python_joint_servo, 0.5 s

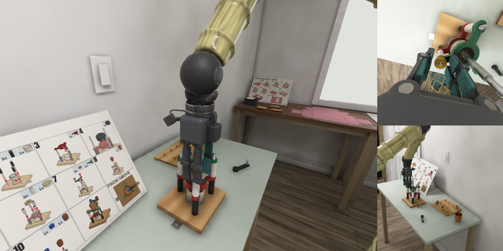R joints 120 19 31 101 -60 -43 85, 744 -123 167, -1 0 -100, -54 -84 1, 36. Torso joints 752. Base. Camera 769 244 423, 0 -94 -35, -100 -1 3
arm.servo_j([2.089, 0.336, 0.546, 1.760, -1.041, -0.754, 1.483])
arm.gripper.move(0.036)
torso.move(0.752)
base.move(0.000, 0.000, 0.000)

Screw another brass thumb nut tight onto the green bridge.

arm.servo_j([2.148, 0.361, 0.570, 1.779, -1.011, -0.811, 1.466])
